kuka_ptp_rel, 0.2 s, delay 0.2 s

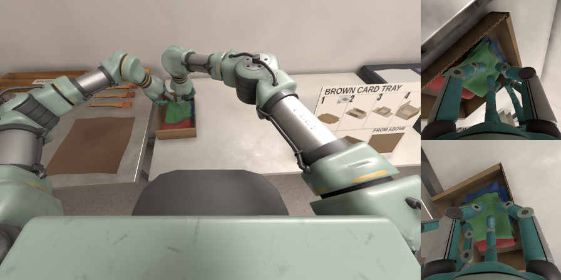R joints 91 -13 -105 46 107 -79 -136, 645 127 885, 34 6 -94, -70 -66 -29, 20, tips 0 -18 146, 15 9 146, -16 9 146. L joints 78 43 -81 88 -122 73 27, 634 205 887, 37 -30 -88, 93 10 35, 20, tips 0 18 147, 16 -9 147, -16 -9 147. Torso joints 331. Base. Head 0 57. Camera 98 3 1352, 54 0 -84, 0 -100 0

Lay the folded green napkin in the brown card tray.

R: PTP_REL {A1 3.66, A2 2.77, A3 -0.92, A4 5.60, A5 2.59, A6 -0.61, A7 2.34}
R: GRIP(40.1)
L: PTP_REL {A1 2.39, A2 1.49, A3 0.24, A4 2.11, A5 0.78, A6 2.51, A7 -0.23}
L: GRIP(40.1)
